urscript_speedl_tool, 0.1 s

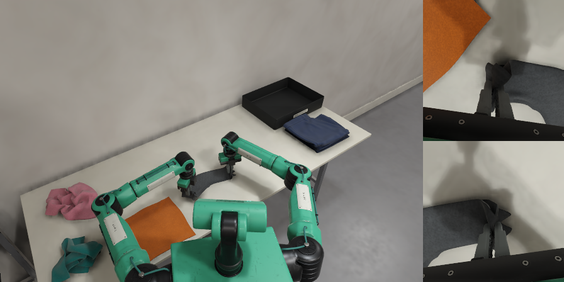R 62 1156 1102, 0 100 -1, 97 0 24, 5. L -149 1131 940, 0 100 0, 35 0 94, 7. Base. Camera 2039, -2 65 76, 100 3 0

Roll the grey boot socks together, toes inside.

speedl(in_tool([0.042, -0.040, 0.001, -0.01, 0.02, -0.06]), a=5) # right
rq_move(255) # right
speedl(in_tool([0.043, 0.004, 0.000, 0.00, -0.03, -0.05]), a=5) # left
rq_move(241) # left
set_base([-0.036, -0.007, -0.05])
